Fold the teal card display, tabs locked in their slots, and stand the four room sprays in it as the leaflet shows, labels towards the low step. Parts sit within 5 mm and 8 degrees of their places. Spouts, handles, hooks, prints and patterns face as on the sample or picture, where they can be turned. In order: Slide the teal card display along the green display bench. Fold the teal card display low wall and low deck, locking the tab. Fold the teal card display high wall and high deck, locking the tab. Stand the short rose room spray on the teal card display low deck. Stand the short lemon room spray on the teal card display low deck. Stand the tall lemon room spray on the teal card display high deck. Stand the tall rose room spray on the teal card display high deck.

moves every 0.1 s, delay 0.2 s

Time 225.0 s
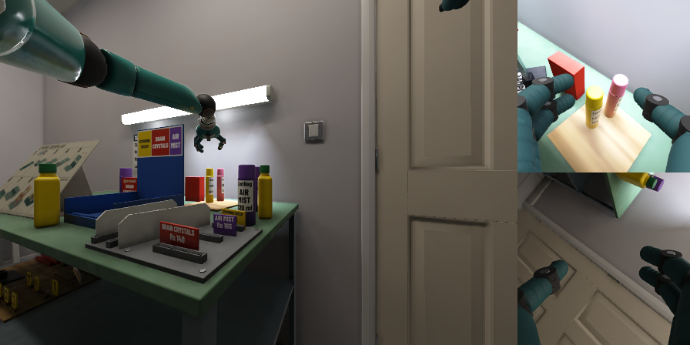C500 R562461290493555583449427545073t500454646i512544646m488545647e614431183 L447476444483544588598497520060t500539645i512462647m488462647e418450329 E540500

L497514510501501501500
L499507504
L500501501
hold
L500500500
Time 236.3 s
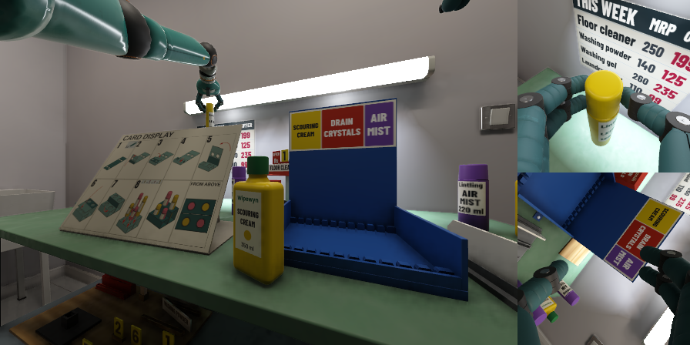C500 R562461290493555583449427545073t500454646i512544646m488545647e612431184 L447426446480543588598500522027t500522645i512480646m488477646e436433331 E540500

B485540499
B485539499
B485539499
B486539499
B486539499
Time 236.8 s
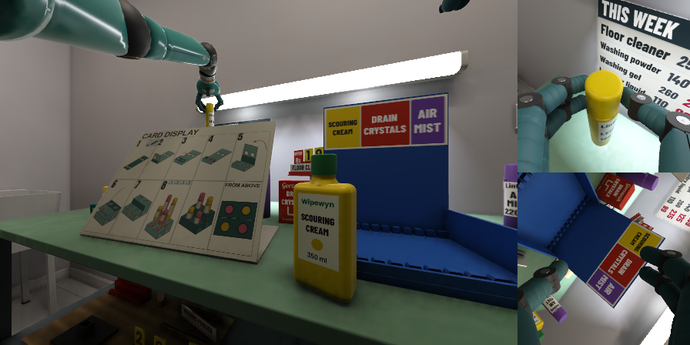C500 R562461290493556583449427545073t500454646i512544646m488545647e612431184 L447426446480543588598500522027t500522645i512480646m488477646e436433330 E540500

B486538499
B486538500
B486537500
B486537499
B486536499
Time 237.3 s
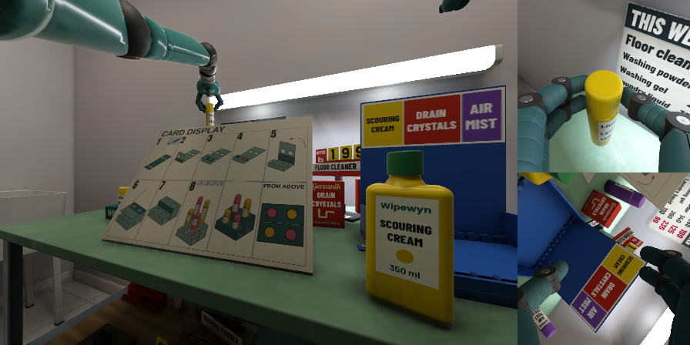C500 R562461290493555583449427545073t500454646i512544646m488545647e612431184 L447426446480543588598500522027t500522645i512480646m488477646e436433330 E540500

Lt500479492m500522491 B487536499
B487535499
B487534499
B488533499
B488532499
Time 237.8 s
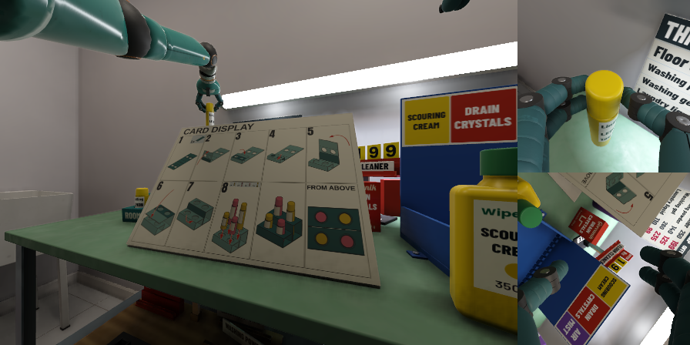C500 R562461290493556583449427545073t500454646i512544646m488545647e612431184 L447426446480543588598500522027t500523645i512480646m488478646e436433330 E540500

B488531499
B489530500
B489530500
B489529499
B490528499
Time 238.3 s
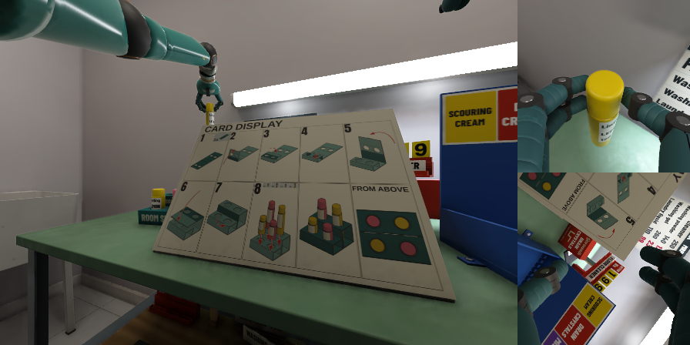C500 R562461290493555583449427545073t500454646i512544646m488545647e612431184 L447426446480543588598500522027t500523645i512480646m488478646e436433330 E540500

B490527499
B490526500
B491525500
B491523499
B491522499
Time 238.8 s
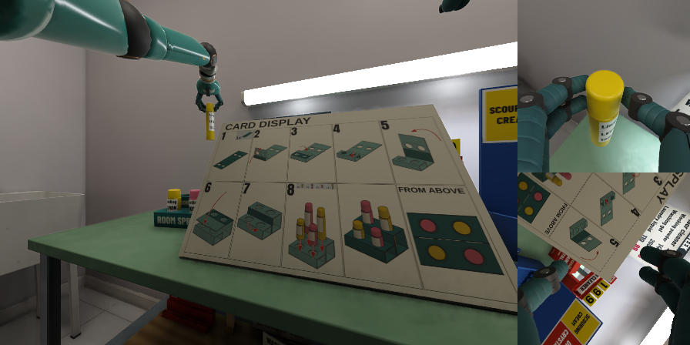C500 R562461290493555583449427545073t500454646i512544646m488545647e612431184 L447426446480543588598500522027t500523645i512480646m488478646e436433330 E540500

B492521500
B493521500
B493520499
B493518499
B494516500
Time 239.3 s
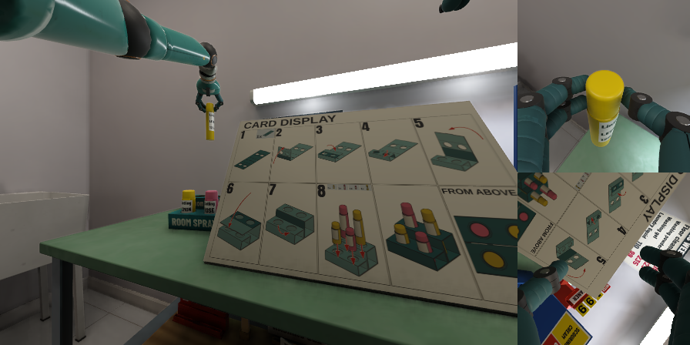C500 R562461290493555583449427545073t500454646i512544646m488545647e613431184 L447426446480543588598500522027t500523645i512480646m488478646e437433330 E540500

B494515500
B494515500
B495514499
B496512499
B496510500
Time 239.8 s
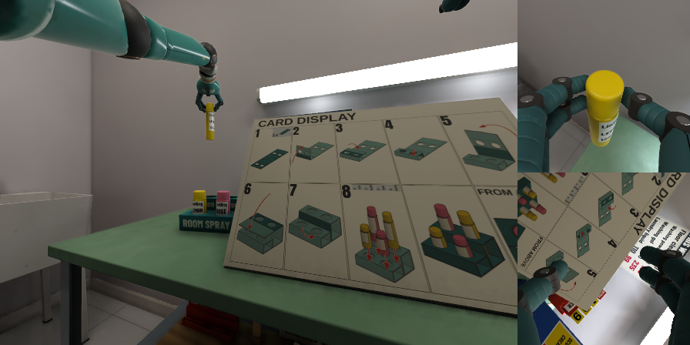C500 R562461290493555583449427545073t500454646i512544646m488545647e613431183 L447426446480543588598500522027t500523645i512480646m488478646e437433330 E540500

B497509500
B497508500
B497507500
B498505500
B499504500
